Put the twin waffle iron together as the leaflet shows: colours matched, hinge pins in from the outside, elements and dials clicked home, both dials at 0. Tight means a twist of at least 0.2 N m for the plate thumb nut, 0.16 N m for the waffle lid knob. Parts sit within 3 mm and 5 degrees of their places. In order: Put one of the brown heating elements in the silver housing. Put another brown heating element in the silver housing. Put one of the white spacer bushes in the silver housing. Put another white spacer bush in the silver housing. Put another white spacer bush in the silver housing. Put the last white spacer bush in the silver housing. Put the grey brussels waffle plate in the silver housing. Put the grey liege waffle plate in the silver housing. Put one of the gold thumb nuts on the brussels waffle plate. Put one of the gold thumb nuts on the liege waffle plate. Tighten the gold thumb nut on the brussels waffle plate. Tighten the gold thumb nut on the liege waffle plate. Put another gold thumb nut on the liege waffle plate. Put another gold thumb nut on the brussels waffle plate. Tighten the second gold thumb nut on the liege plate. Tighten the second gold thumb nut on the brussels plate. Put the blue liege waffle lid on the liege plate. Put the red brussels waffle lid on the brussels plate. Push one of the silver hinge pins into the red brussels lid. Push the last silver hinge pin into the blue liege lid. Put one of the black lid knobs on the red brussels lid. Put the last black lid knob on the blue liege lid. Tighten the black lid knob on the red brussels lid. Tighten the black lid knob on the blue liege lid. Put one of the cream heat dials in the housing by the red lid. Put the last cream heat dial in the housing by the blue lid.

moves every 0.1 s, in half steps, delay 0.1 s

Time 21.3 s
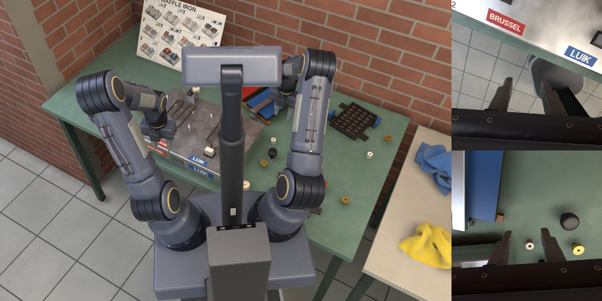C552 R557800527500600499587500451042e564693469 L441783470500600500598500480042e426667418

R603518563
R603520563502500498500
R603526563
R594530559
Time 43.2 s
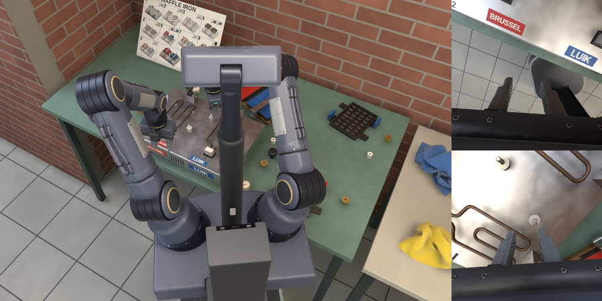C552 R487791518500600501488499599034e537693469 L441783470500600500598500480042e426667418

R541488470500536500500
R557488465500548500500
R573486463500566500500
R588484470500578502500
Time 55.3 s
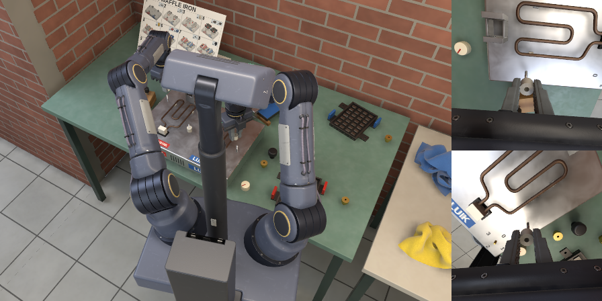C552 R505786484500600500586500551019e541679433 L437785547500600500451500413019e425705472

hold
R508520490 L494518501
R514538484 L489540506
R511546488 L491548504
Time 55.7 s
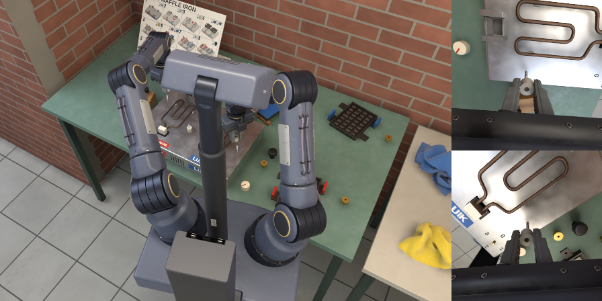C552 R506790483500600500586500551019e541680434 L435790547500600500451500413019e425708473

R503538495 L498538502502500500500
R501522496 L498522498
hold
hold
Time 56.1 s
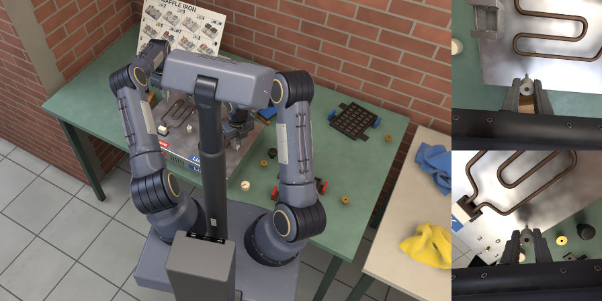C552 R506795482500600500586500551019e540682437 L435795548500600500451500413019e425710474

L503496497
R502500498 L503500497
R502514498 L502514498
R502530498 L502530498
R500538498 L502536498
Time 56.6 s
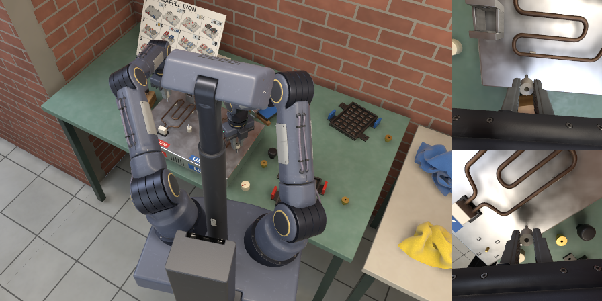C552 R506798482500600500586500551019e539683438 L435798548500600500451500413019e425712475

R500534498 L501532496
R503520497 L501518496
hold
hold
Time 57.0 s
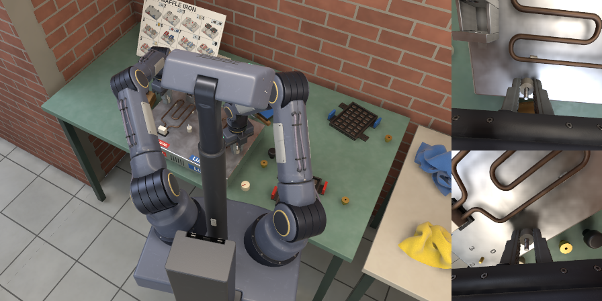C552 R506803482500600500586500551019e538686440 L435804548500600500451500413019e425714476

R502500498500500500515 L502498498500500500516
hold
hold
hold
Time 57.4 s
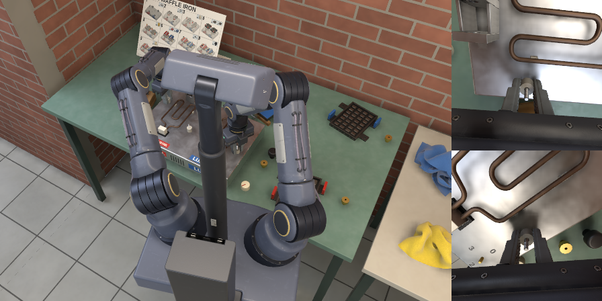C552 R506803482500600500586500551019e538686440 L435804548500600500451500413019e425714476

hold
hold
hold
hold
R501464496 L501462496
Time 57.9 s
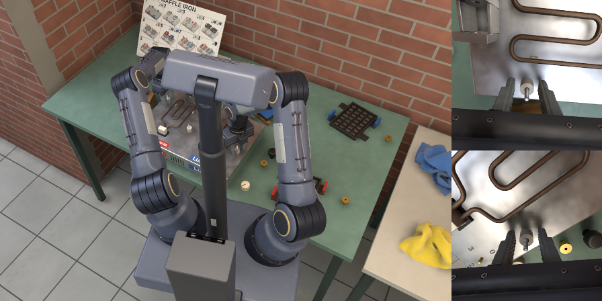C552 R507804482500600500586500551034e538686440 L435804548500600500451500413035e425714476

R503432497 L504430493500498500500
R512438501500504500500 L523434476500490500500
R525464505500508500500 L544460456500482500500
R537478510500512500500 L567478437500470500500e509442469
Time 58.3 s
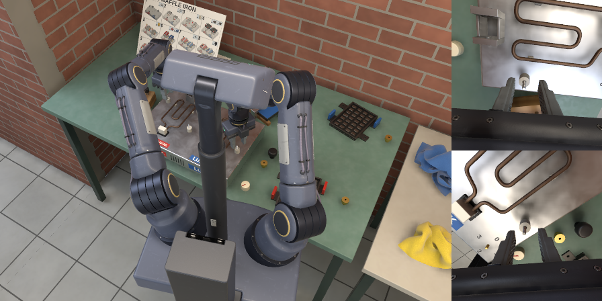C552 R509792483500600500588500548034e542680435 L439792544500600501457501410035e425704471

R541484511500514500500 L580486421500464500500e515440468
R541488511500514500500 L586490414500462500500e525444469
R543488511500514500500 L591492411500458498496
R547490512500514500500 L588496412498458498500
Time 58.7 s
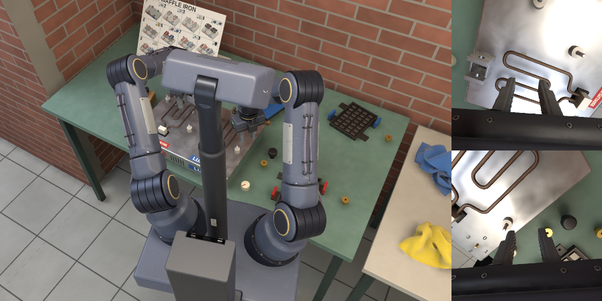C552 R518789486500600500592500539034e546679434 L457790526500600501485501401035e430691464

R554490516500518500500 L588496412498460500500
R573488520500524500500 L588496414498460500500
R591484525502530500500 L588496414500460500500
R602484530502534498500 L588494414500460500500
